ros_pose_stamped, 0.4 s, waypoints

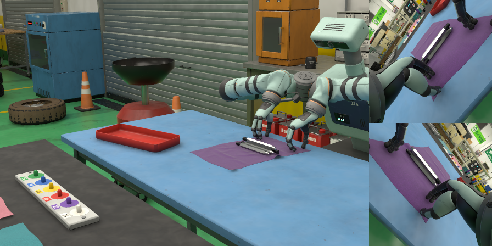R 506 -82 13, 3 0 -100, 99 13 3, 26, tips 12 18 104, 18 56 106, 4 57 105. L 508 80 13, 3 0 -100, -99 15 -3, 29, tips 12 -16 104, 18 -58 105, 3 -58 105. Base. Camera 1624 1143 495, -53 -81 -25, -83 55 -3
right_pose: {position: {x: 0.5064, y: -0.0823, z: 0.0129}, orientation: {x: 0.660, y: 0.751, z: 0.011, w: 0.010}}
right_gripper: {position: 0.0258}
right_thumb: {thumb_x: 0.0120, thumb_y: 0.0180, thumb_z: 0.1043}
right_index: {index_x: 0.0180, index_y: 0.0560, index_z: 0.1056}
right_middle: {middle_x: 0.0036, middle_y: 0.0567, middle_z: 0.1054}
left_pose: {position: {x: 0.5079, y: 0.0801, z: 0.0126}, orientation: {x: -0.653, y: 0.757, z: -0.009, w: 0.010}}
left_gripper: {position: 0.0292}
left_thumb: {thumb_x: 0.0121, thumb_y: -0.0164, thumb_z: 0.1043}
left_index: {index_x: 0.0179, index_y: -0.0583, index_z: 0.1050}
left_middle: {middle_x: 0.0031, middle_y: -0.0581, middle_z: 0.1047}
base: {forward: 0.0000, left: 0.0000, turn_left: 0.000}

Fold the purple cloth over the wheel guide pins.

right_pose: {position: {x: 0.5106, y: -0.0820, z: 0.0083}, orientation: {x: 0.660, y: 0.751, z: 0.013, w: 0.012}}
right_gripper: {position: 0.0121}
right_thumb: {thumb_x: 0.0130, thumb_y: 0.0239, thumb_z: 0.1043}
right_index: {index_x: 0.0180, index_y: 0.0465, index_z: 0.1056}
right_middle: {middle_x: 0.0036, middle_y: 0.0487, middle_z: 0.1054}
left_pose: {position: {x: 0.5124, y: 0.0803, z: 0.0082}, orientation: {x: -0.653, y: 0.757, z: -0.011, w: 0.013}}
left_gripper: {position: 0.0080}
left_thumb: {thumb_x: 0.0131, thumb_y: -0.0214, thumb_z: 0.1043}
left_index: {index_x: 0.0179, index_y: -0.0520, index_z: 0.1050}
left_middle: {middle_x: 0.0031, middle_y: -0.0517, middle_z: 0.1047}
base: {forward: 0.0001, left: 0.0000, turn_left: 0.000}
